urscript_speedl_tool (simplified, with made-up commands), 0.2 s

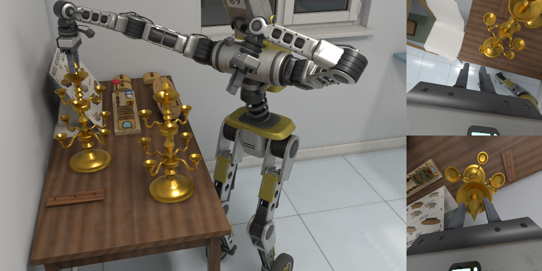R -480 546 1473, 0 100 0, -2 0 -100, 41. L 86 536 1234, -42 88 -24, -25 15 96, 24. Base. Camera 1743, 0 50 87, 100 1 0

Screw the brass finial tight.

right: speedl(in_tool([0.000, 0.000, 0.000, 0.00, -0.01, 1.95]), a=5)
right: rq_move(253)
left: speedl(in_tool([0.000, 0.000, 0.000, 0.00, 0.00, 0.00]), a=5)
left: rq_move(200)
set_base([0.000, 0.000, 0.00])
